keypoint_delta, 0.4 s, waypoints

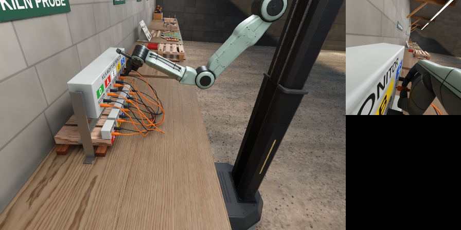R -254 403 1099, -47 85 24, 11 -21 97, 0, tips 20 41 129, 25 67 131, 8 54 76, -13 52 68. Base. Camera 622, 3 53 85, 100 -6 0

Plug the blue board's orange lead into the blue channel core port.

R496501500500499500500499500t501500500i500500500m500500500r500500500 B500500500
